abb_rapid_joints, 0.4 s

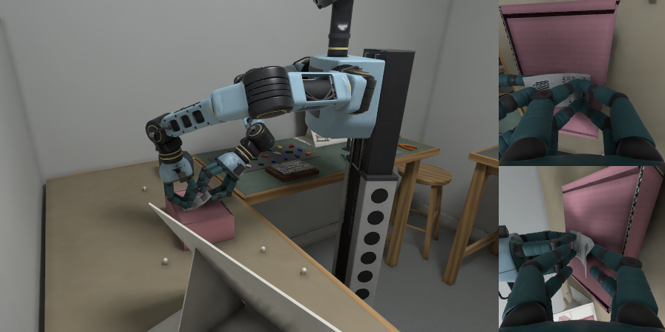R joints 81 -13 -110 87 28 -70 -83, 450 208 109, 70 31 -64, -58 -26 -77, 26, tips 19 -23 132, 19 19 132, -19 20 131, -19 -23 132. L joints 98 39 -120 78 112 -73 -124, 514 234 88, -16 -8 -98, 90 40 -18, 0, tips 19 2 129, 19 -6 131, -19 -7 131, -19 1 129. Torso joints 710. Base. Camera 362 1050 521, -4 -93 -37, -100 3 1
T_ROB_R: MoveAbsJ [80.7,-12.7,-109.6,86.6,28.1,-69.9,-83.3], vmax, fine, tool0;
T_ROB_R: g_MoveTo 26.3;
T_ROB_R: Set_thumb [18.6,-23.2,131.7];
T_ROB_R: Set_index [18.6,19.3,131.9];
T_ROB_R: Set_middle [-18.6,19.9,130.9];
T_ROB_R: Set_ring [-18.6,-22.6,132.0];
T_ROB_L: MoveAbsJ [98.3,38.6,-120.1,77.7,111.5,-72.6,-124.2], vmax, fine, tool0;
T_ROB_L: g_MoveTo 0.0;
T_ROB_L: Set_thumb [18.7,2.5,128.5];
T_ROB_L: Set_index [18.6,-6.5,130.7];
T_ROB_L: Set_middle [-18.6,-7.4,131.0];
T_ROB_L: Set_ring [-18.6,1.4,128.9];
Set_torso [710.5];
Set_base [0.0,0.0,0.0];

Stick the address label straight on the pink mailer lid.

T_ROB_R: MoveAbsJ [81.8,-11.9,-105.4,86.8,38.8,-71.0,-90.2], vmax, fine, tool0;
T_ROB_R: g_MoveTo 23.4;
T_ROB_R: Set_thumb [18.7,-20.6,130.7];
T_ROB_R: Set_index [18.6,19.0,131.2];
T_ROB_R: Set_middle [-18.6,19.8,130.9];
T_ROB_R: Set_ring [-18.6,-21.0,130.8];
T_ROB_L: MoveAbsJ [97.5,38.5,-120.4,77.4,111.2,-71.8,-124.5], vmax, fine, tool0;
T_ROB_L: Set_thumb [18.7,-20.2,114.2];
T_ROB_L: Set_index [18.6,32.1,100.9];
T_ROB_L: Set_middle [-18.6,31.8,100.6];
T_ROB_L: Set_ring [-18.6,-32.8,101.5];
Set_base [-0.1,-0.1,0.0];
